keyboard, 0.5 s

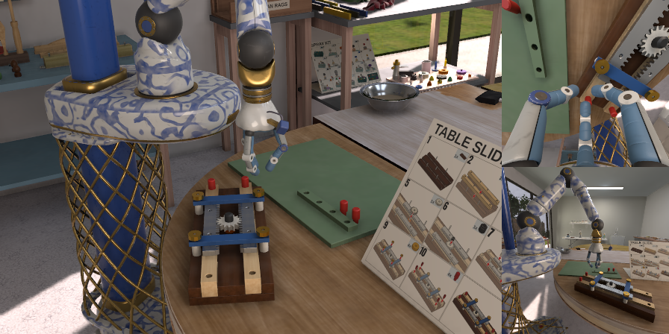R -6 549 1176, -1 100 0, -100 -1 -3, 23, tips 0 -20 146, 16 10 146, -17 10 147. Base. Camera 1426, -2 42 91, 100 4 0

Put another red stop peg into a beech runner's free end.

> d112 f20 s30
